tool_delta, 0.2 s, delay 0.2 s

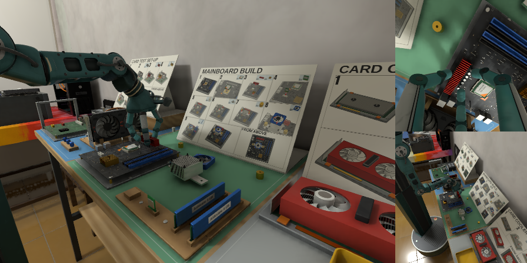R -175 214 651, 5 100 6, -70 7 -71, 46, tips 0 -30 152, 28 16 153, -27 16 153. Base. Camera 1060, -1 29 96, 100 2 0

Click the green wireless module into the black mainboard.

R507504474500500503496t500501500i498499500m501499500 B500500500
